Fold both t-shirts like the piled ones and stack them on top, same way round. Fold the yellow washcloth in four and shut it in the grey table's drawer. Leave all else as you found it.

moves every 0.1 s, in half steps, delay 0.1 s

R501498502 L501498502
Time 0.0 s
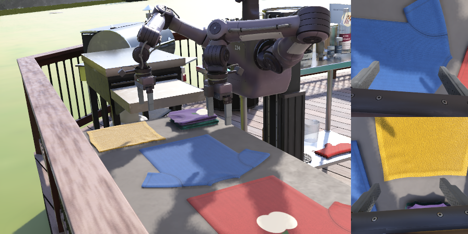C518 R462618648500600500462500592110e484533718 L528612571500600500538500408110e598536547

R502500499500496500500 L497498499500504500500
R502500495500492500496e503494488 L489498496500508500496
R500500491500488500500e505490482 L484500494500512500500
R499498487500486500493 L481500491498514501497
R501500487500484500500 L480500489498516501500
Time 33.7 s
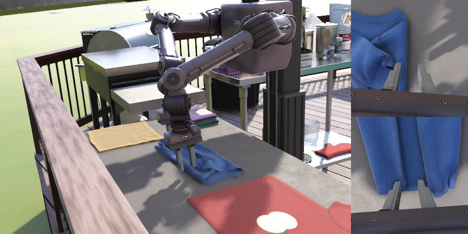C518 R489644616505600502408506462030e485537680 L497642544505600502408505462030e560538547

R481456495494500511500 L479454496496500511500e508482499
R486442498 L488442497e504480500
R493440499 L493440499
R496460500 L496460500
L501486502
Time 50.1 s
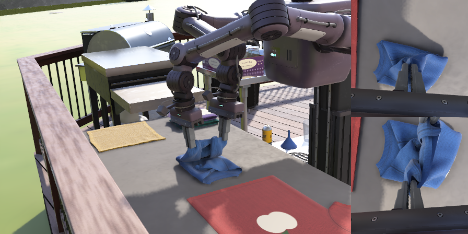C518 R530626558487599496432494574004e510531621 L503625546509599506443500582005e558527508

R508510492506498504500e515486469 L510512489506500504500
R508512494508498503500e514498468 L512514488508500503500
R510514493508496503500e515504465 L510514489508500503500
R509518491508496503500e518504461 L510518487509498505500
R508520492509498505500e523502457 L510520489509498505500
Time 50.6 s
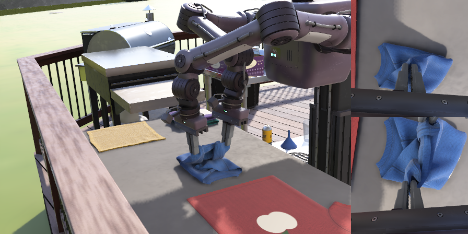C518 R532630555484599503431486571004e514529612 L505630542505599513443492582005e562529500

R508520494509498505500e521506462 L510520489509500505500
R508520494508498503500 L509520491510500502500
R508520494508498503500 L508520492508500503500
R507522495508498503500 L508522492506500504500
R505522496508500503500 L508522494508500503500
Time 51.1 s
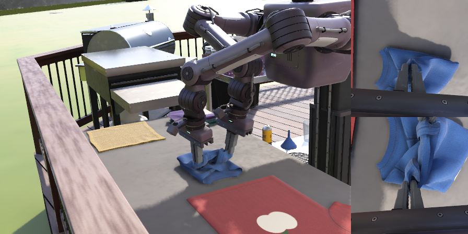C518 R534636553480597511430478568004e520532602 L507636539502598521443484581005e566534494

R505522498508500503500 L507522495508500503500
R507520497508500503500 L505520496506500504500
R505520498505498502500 L505518498505500502500
R504516498503498503500 L504516500
R503512501503500503500 L503514501503498501500
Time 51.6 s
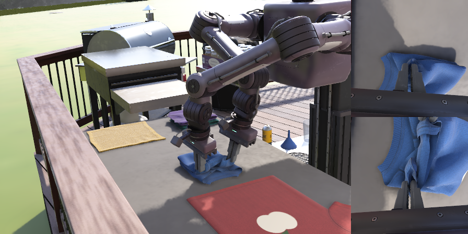C518 R535642551478596517431472566004e524537596 L508642538500596527443478579005e568538490

R503508501
L503500501501500502500
hold
L501498502
hold
hold
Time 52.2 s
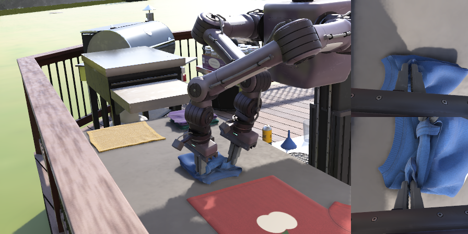C518 R535643551477596518431471566004e525538595 L508643538499596528443476579005e569539490

R500498504
L500498504
hold
L501498502
hold
hold
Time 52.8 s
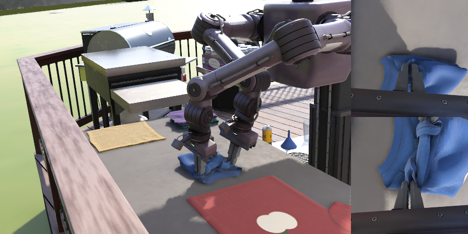C518 R535643551477596518431471566004e525538595 L508643538499596528443477579005e569539490

R501500502501494497510 L501500502499500498507
R501502502500490496518 L502502504497500499517
R501502502497492497500 L503500501493500499500
R502498499492496497526 L504498498490500498525
R505498496489498496500 L504498494489500496500
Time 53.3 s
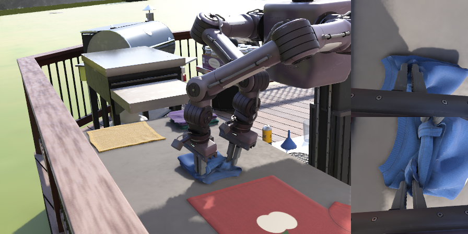C518 R535644551479597515427474563024e523537597 L508643537500597525443480580022e567538491

R507500490487500495500 L505500491489502494500
R509502485484500494500 L507502486486502493500
R510502483484498494500 L510502483484500494500
R510502478487498495500e487520515 L513500479485500496500
R513498475487500495500e489522514 L513498475487502495500
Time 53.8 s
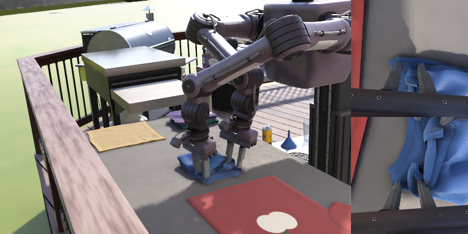C518 R537644547484599502425486565030e519539602 L510644533506599512443493582030e564536495

R513494475489500496500 L514494472489502494500
R510486474489500496503 L513488475489500496503
R512474477 L512474477e503476501
R510462487497500499510 L509460485497500499510e510472493
R505448496 L505446498500500500500e509472496
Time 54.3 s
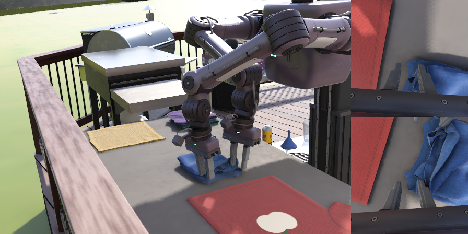C518 R540640540487599494425494566030e519538603 L513640526509599504443502582030e565531495

R498442510500500500509 L500442509500500500515
R490444526 L492444526
R488454536 L488454536
R492474526 L491472528
R498492510
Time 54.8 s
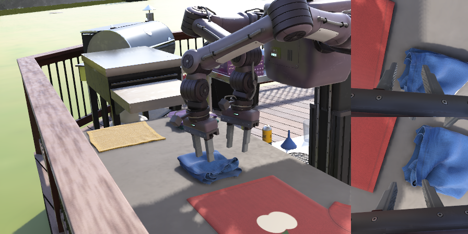C518 R538626544487599494425495566045e515531609 L511626531509600504443502582045e565525497

hold
hold
hold
R502498504
R502498505
